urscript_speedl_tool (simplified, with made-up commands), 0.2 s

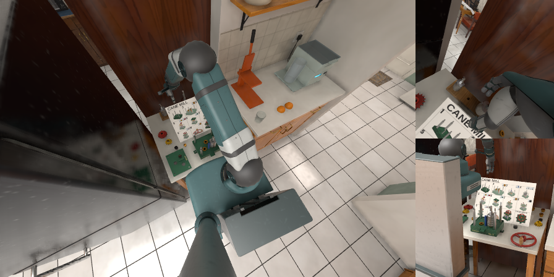R -236 696 634, 2 100 -9, -50 9 86, 63, tips 15 8 124, 24 86 126, 7 86 125. Base. Camera 1006, 0 90 44, 100 0 0

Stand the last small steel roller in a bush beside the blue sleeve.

speedl(in_tool([0.000, 0.000, 0.000, 0.00, 0.00, 0.00]), a=5)
rq_move(87)
set_thumb([0.000, 0.000, 0.000])
set_index([0.000, 0.000, 0.000])
set_middle([0.000, 0.000, 0.000])
set_base([0.098, 0.000, 0.00])
